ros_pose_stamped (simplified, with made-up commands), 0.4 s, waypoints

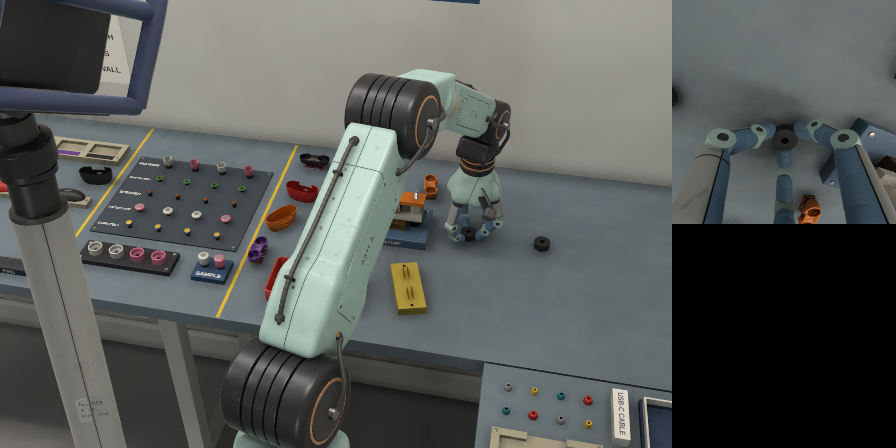R 461 -363 18, 0 0 -100, 48 88 0, 25, tips 0 -19 146, 18 11 146, -18 11 146. Base. Camera -628 -8 1002, 76 -7 -65, -11 -99 -2
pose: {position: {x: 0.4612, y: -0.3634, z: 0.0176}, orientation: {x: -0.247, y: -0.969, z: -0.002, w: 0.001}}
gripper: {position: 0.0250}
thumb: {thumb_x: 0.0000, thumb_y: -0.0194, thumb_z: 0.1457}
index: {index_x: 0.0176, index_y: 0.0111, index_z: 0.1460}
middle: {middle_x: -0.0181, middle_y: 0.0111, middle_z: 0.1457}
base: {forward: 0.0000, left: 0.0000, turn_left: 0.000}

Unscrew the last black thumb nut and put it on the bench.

pose: {position: {x: 0.4612, y: -0.3632, z: 0.0188}, orientation: {x: -0.246, y: -0.969, z: -0.001, w: 0.001}}
gripper: {position: 0.0111}
thumb: {thumb_x: 0.0000, thumb_y: -0.0195, thumb_z: 0.1452}
index: {index_x: 0.0171, index_y: 0.0111, index_z: 0.1456}
middle: {middle_x: -0.0176, middle_y: 0.0111, middle_z: 0.1452}
base: {forward: 0.0001, left: 0.0000, turn_left: 0.000}
